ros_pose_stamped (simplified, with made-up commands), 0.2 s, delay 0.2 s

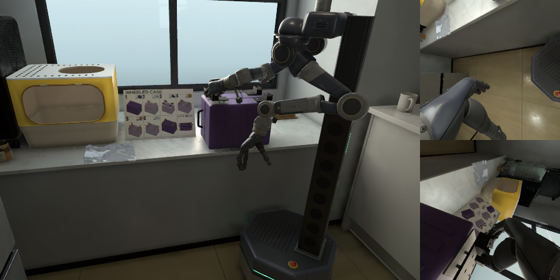R 506 17 986, 54 -67 -51, 75 66 -8, 29, tips 15 23 124, 23 67 126, 7 66 125, -10 43 56, -22 42 51. L 128 306 812, -44 26 -86, -90 -4 44, 96, tips 15 12 123, 21 -106 124, 4 -106 125, -13 -107 122, -28 -104 102. Base. Camera -232 1310 1392, 46 -79 -41, -86 -51 3
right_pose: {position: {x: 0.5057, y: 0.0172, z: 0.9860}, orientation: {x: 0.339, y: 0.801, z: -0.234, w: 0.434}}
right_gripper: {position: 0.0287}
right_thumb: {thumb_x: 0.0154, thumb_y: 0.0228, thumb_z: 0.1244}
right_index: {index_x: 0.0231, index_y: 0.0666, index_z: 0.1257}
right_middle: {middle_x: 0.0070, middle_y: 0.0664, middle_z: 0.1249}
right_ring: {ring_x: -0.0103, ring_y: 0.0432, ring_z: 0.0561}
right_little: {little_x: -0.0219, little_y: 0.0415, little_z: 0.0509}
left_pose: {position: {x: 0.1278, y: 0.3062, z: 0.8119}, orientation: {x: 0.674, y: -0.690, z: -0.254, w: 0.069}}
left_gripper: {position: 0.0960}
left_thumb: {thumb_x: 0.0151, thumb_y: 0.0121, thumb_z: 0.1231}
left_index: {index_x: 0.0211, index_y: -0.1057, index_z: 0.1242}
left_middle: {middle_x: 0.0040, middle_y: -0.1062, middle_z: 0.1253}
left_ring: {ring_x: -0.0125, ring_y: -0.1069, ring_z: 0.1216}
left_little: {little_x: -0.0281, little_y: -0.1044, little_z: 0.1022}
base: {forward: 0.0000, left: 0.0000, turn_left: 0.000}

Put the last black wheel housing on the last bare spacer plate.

right_pose: {position: {x: 0.5052, y: 0.0176, z: 0.9825}, orientation: {x: 0.339, y: 0.801, z: -0.234, w: 0.434}}
right_gripper: {position: 0.0134}
right_thumb: {thumb_x: 0.0176, thumb_y: 0.0434, thumb_z: 0.1193}
right_index: {index_x: 0.0219, index_y: 0.0544, index_z: 0.1226}
right_middle: {middle_x: 0.0065, middle_y: 0.0585, middle_z: 0.1219}
right_ring: {ring_x: -0.0105, ring_y: 0.0435, ring_z: 0.0559}
right_little: {little_x: -0.0211, little_y: 0.0406, little_z: 0.0516}
left_pose: {position: {x: 0.1278, y: 0.3063, z: 0.8119}, orientation: {x: 0.674, y: -0.690, z: -0.255, w: 0.069}}
base: {forward: 0.0000, left: 0.0001, turn_left: 0.000}
